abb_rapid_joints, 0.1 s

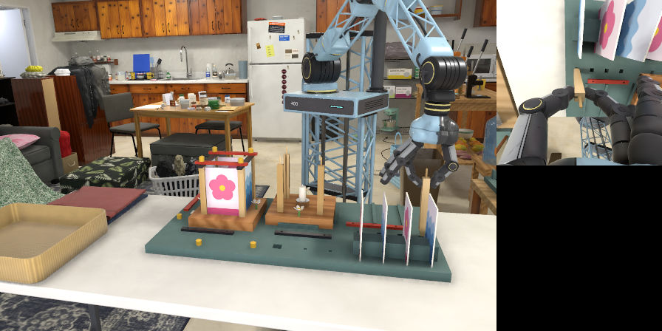R joints -56 52 -5 76 2 53 114, 549 637 189, 2 -5 -100, 47 -88 5, 11, tips 0 -18 175, 30 107 171, 0 16 177, -30 106 170. Torso joints 607. Base. Camera 1642 988 542, -71 -64 -27, -66 75 -3
MoveAbsJ [-56.4,52.4,-5.1,76.0,1.9,53.2,114.1], vmax, fine, tool0;
g_MoveTo 10.9;
Set_thumb [0.0,-18.3,175.1];
Set_index [30.3,106.9,170.7];
Set_middle [0.0,15.9,177.4];
Set_ring [-30.3,106.2,170.3];
Set_torso [607.0];
Set_base [0.0,0.0,0.0];

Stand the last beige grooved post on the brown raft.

MoveAbsJ [-56.4,51.9,-5.2,75.8,1.9,54.0,114.1], vmax, fine, tool0;
g_MoveTo 0.5;
Set_thumb [0.0,5.9,163.6];
Set_index [30.3,103.5,172.8];
Set_middle [0.0,-20.9,157.0];
Set_ring [-30.3,97.7,174.9];
Set_base [0.1,0.0,0.0];
